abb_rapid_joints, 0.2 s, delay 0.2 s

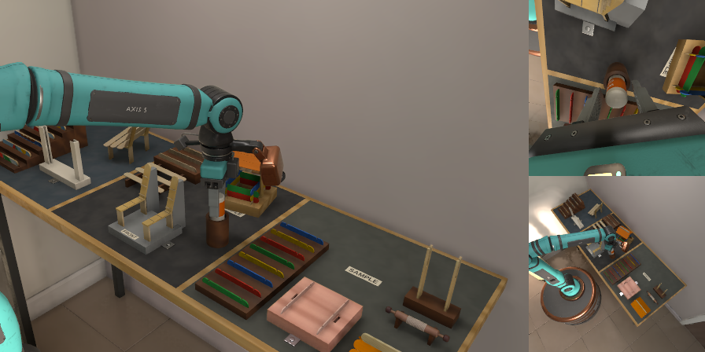R joints 7 -11 116 0 74 46, 534 -55 102, 0 0 -100, 80 61 0, 52. Camera -119 -835 735, 63 61 -48, 71 -70 4
MoveAbsJ [6.6,-10.6,116.4,-0.1,74.3,46.1], vmax, fine, tool0;
g_MoveTo 52.0;

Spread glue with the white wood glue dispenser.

MoveAbsJ [6.6,-10.5,117.4,-0.1,73.1,46.2], vmax, fine, tool0;
